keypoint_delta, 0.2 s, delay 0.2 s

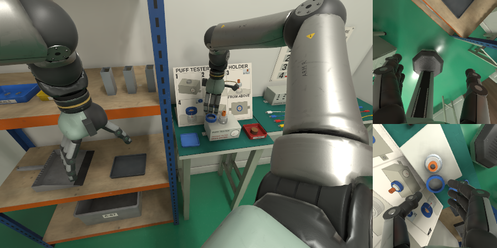R 123 423 643, 0 100 0, -30 0 -95, 53, tips 0 -36 145, 23 34 146, 0 35 146, -23 35 146. L -223 330 283, 0 100 0, 74 0 68, 126, tips 0 76 145, 23 -74 147, 0 -74 147, -23 -74 147. Base. Camera 567, 0 63 77, 100 0 0

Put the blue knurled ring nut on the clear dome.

R500503500502500505499500497t500500500i500500500m500500500r500500500 L500500500501500500501500500 B500500500
